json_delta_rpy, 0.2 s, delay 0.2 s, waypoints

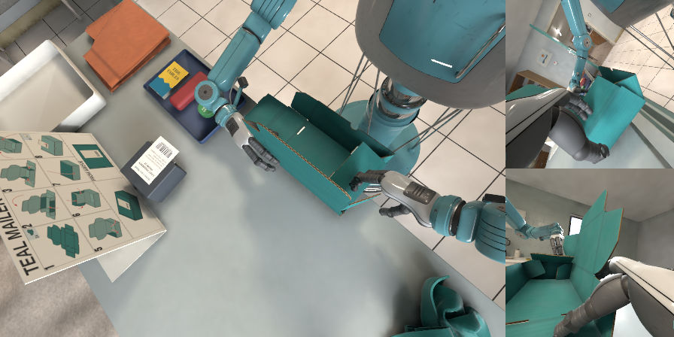R 482 -117 837, -31 73 -61, 55 66 51, 96, tips 29 -12 123, 22 97 126, 4 106 126. L 427 134 891, 26 -23 -94, 5 97 -23, 62, tips 15 -9 124, 21 -86 125, 4 -84 126. Base. Camera 621 91 1463, -10 -32 -94, -71 69 -15

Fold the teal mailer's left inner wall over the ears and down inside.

{"right": {"position": {"x": -5.3, "y": -0.4, "z": -11.0}, "rotation": {"roll": 0.8, "pitch": -1.8, "yaw": 0.2}, "thumb": {"thumb_x": -17.9, "thumb_y": -10.7, "thumb_z": -5.0}, "index": {"index_x": 1.9, "index_y": -2.7, "index_z": 0.5}, "middle": {"middle_x": -0.2, "middle_y": -0.5, "middle_z": -0.2}}, "left": {"position": {"x": -0.5, "y": -0.7, "z": -2.9}, "rotation": {"roll": 0.5, "pitch": 0.2, "yaw": 0.0}, "grip": 0.66, "thumb": {"thumb_x": -0.4, "thumb_y": -0.6, "thumb_z": -0.5}, "index": {"index_x": 0.8, "index_y": -6.4, "index_z": -0.4}, "middle": {"middle_x": 0.7, "middle_y": -0.8, "middle_z": -0.1}}, "base": {"forward": -0.1, "left": 0.1, "turn_left": 0.0}}
